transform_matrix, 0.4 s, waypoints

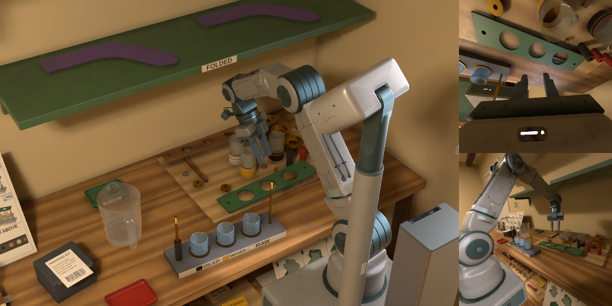R 526 -31 138, -38 -19 -91, 44 -90 0, 32. Base. Camera -764 872 1328, 68 -41 -60, -53 -85 -1
matrix: 0.813 0.441 -0.380 0.526 0.400 -0.898 -0.185 -0.031 -0.423 -0.001 -0.906 0.138; gripper: 0.032
base: 0.000 0.000 0.000

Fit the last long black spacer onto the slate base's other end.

matrix: 0.887 0.208 -0.412 0.577 0.188 -0.978 -0.089 -0.168 -0.422 0.002 -0.907 0.098
